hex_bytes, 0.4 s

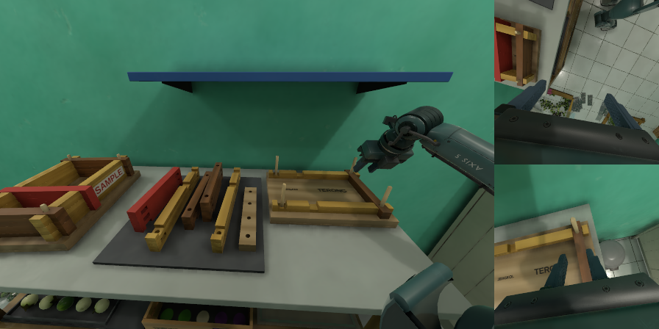R 380 275 491, 2 84 54, 100 0 -5, 36. L -534 83 86, 1 100 0, 6 0 -100, 110. Base. Camera 1239, 0 47 88, 100 0 0

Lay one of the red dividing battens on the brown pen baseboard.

87A3FF6447EB83882CAB9800800800800800800000800800800
